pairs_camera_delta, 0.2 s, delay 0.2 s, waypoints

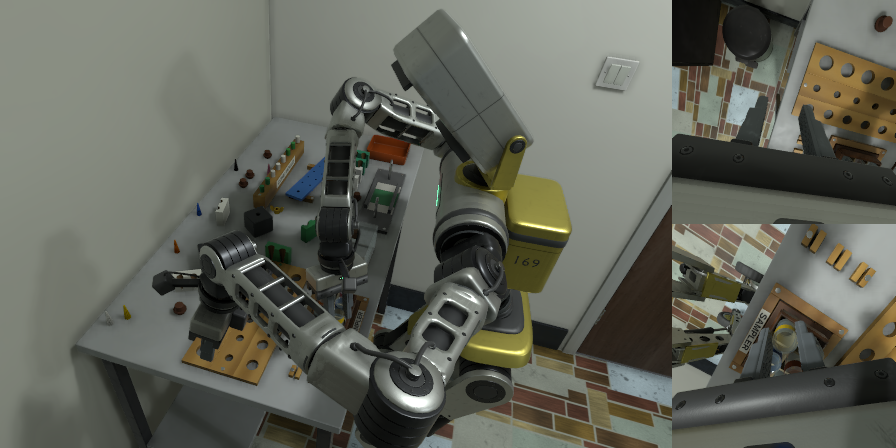R 6 183 967, 4 87 49, -88 26 -40, 27. L -201 194 784, -26 71 65, 21 -61 76, 37. Base. Camera 833, 6 -77 -64

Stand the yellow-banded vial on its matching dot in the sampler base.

R: position x=+0 y=+3 z=+3 rotation rx=-0.2 ry=-0.3 rz=-0.1 grip=-4 | L: position x=+0 y=+0 z=+0 rotation rx=-0.1 ry=+0.4 rz=+0.3 | base forward=+0 left=+0 turn_left=+0.0
